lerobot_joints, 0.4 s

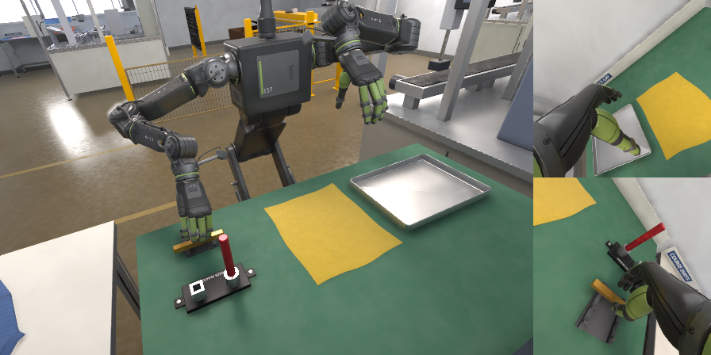R joints 10 74 -16 113 48 -61 27, 452 -424 56, 1 -17 -99, 100 4 0, 32, tips 15 23 124, 21 70 125, 4 71 126, -13 71 122, -28 73 109. L joints 103 18 -77 98 68 -98 76, 496 3 300, 0 0 -100, -100 0 0, 96, tips 15 12 123, 21 -106 124, 4 -106 125, -13 -107 122, -28 -104 102. Torso joints 386. Base. Camera 1005 -453 571, -76 31 -57, 42 90 -7
{"right_j1.pos": 9.6, "right_j2.pos": 73.9, "right_j3.pos": -16.3, "right_j4.pos": 113.0, "right_j5.pos": 47.6, "right_j6.pos": -60.8, "right_j7.pos": 27.3, "right_grip.pos": 34, "right_thumb_x.pos": 15.1, "right_thumb_y.pos": 23.3, "right_thumb_z.pos": 124.4, "right_index_x.pos": 20.8, "right_index_y.pos": 70.4, "right_index_z.pos": 125.0, "right_middle_x.pos": 4.2, "right_middle_y.pos": 70.5, "right_middle_z.pos": 125.6, "right_ring_x.pos": -12.6, "right_ring_y.pos": 70.9, "right_ring_z.pos": 121.6, "right_little_x.pos": -27.8, "right_little_y.pos": 72.6, "right_little_z.pos": 109.3, "left_j1.pos": 103.0, "left_j2.pos": 17.9, "left_j3.pos": -77.1, "left_j4.pos": 98.2, "left_j5.pos": 68.0, "left_j6.pos": -97.8, "left_j7.pos": 76.2, "left_grip.pos": 100, "left_thumb_x.pos": 15.1, "left_thumb_y.pos": 12.0, "left_thumb_z.pos": 123.1, "left_index_x.pos": 21.1, "left_index_y.pos": -105.7, "left_index_z.pos": 124.2, "left_middle_x.pos": 4.0, "left_middle_y.pos": -106.2, "left_middle_z.pos": 125.3, "left_ring_x.pos": -12.5, "left_ring_y.pos": -106.9, "left_ring_z.pos": 121.5, "left_little_x.pos": -28.1, "left_little_y.pos": -104.4, "left_little_z.pos": 102.2, "t1.pos": 385.8, "forward.pos": 0.0, "left.pos": 0.0, "turn_left.pos": 0.0}

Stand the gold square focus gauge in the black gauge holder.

{"right_j1.pos": 8.0, "right_j2.pos": 71.6, "right_j3.pos": -17.7, "right_j4.pos": 111.1, "right_j5.pos": 43.9, "right_j6.pos": -58.6, "right_j7.pos": 27.8, "right_grip.pos": 34, "right_thumb_x.pos": 15.3, "right_thumb_y.pos": 23.7, "right_thumb_z.pos": 124.4, "right_index_x.pos": 20.7, "right_index_y.pos": 70.5, "right_index_z.pos": 125.0, "right_middle_x.pos": 4.2, "right_middle_y.pos": 70.6, "right_middle_z.pos": 125.6, "right_ring_x.pos": -12.6, "right_ring_y.pos": 71.0, "right_ring_z.pos": 121.6, "right_little_x.pos": -27.0, "right_little_y.pos": 72.5, "right_little_z.pos": 109.3, "left_j1.pos": 103.0, "left_j2.pos": 17.9, "left_j3.pos": -77.1, "left_j4.pos": 98.2, "left_j5.pos": 68.0, "left_j6.pos": -97.8, "left_j7.pos": 76.2, "left_grip.pos": 100, "left_thumb_x.pos": 15.1, "left_thumb_y.pos": 12.0, "left_thumb_z.pos": 123.1, "left_index_x.pos": 21.1, "left_index_y.pos": -105.7, "left_index_z.pos": 124.2, "left_middle_x.pos": 4.0, "left_middle_y.pos": -106.2, "left_middle_z.pos": 125.3, "left_ring_x.pos": -12.5, "left_ring_y.pos": -106.9, "left_ring_z.pos": 121.5, "left_little_x.pos": -28.1, "left_little_y.pos": -104.4, "left_little_z.pos": 102.2, "t1.pos": 385.7, "forward.pos": 0.1, "left.pos": 0.0, "turn_left.pos": 0.0}
